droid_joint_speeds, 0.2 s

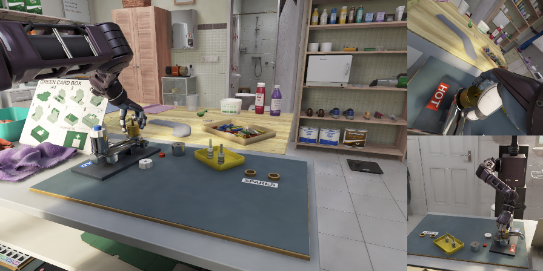R joints 97 9 -118 66 68 -64 90, 650 -36 913, 0 0 -100, 92 -38 0, 52, tips 13 7 105, 20 71 105, 5 71 105, -8 34 51, -18 33 47. Torso joints 640. Base. Camera -88 -573 1155, 90 32 -30, 34 -94 -1

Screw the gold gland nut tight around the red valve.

[0.01, 0.45, 0.06, 0.26, 0.23, 1.07, -1.78, 0.37, 0.000, 0.000, 0.000, 0.000, 0.000, 0.000, 0.000, 0.000, 0.000, 0.000, -0.005, 0.006, 0.001, -0.003, 0.005, -0.004, 0.000, 0.000, 0.00]
